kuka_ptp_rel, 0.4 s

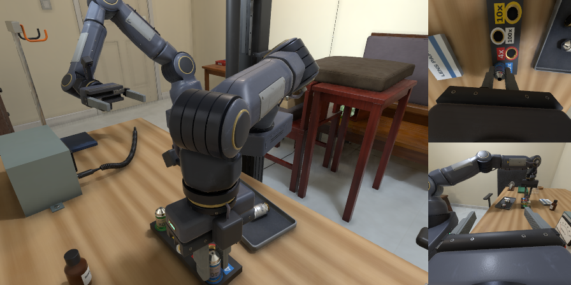R joints 11 37 4 105 65 76 36, 445 -44 150, -4 100 -7, 100 4 7, 110. L joints 23 63 35 30 130 -89 64, 649 402 38, 0 0 -100, -94 33 0, 22. Torso joints 362. Camera 861 565 370, -72 -53 -45, -59 81 -1

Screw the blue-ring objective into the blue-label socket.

L: PTP_REL {A1 1.02, A2 0.53, A3 4.75, A4 0.47, A5 -4.38, A6 -0.67, A7 -50.33}
L: GRIP(18.3)
